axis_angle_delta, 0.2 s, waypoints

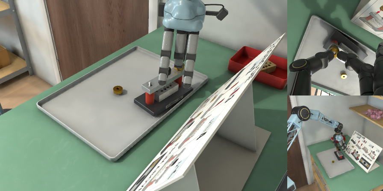R 850 21 110, 0 -1 -100, 10 -100 1, 5, tips 0 -14 173, 30 106 172, 0 14 175, -30 111 168. Camera 968 -665 538, -24 74 -63, 95 31 0

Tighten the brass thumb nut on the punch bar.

position: -0.1 0.2 -0.6; rotation: -0.22 0.67 0.70 0.7; gripper: 3.6; thumb: 0.0 -2.1 0.3; index: 0.0 1.5 -1.1; middle: 0.0 1.9 0.2; ring: 0.0 0.9 -0.7
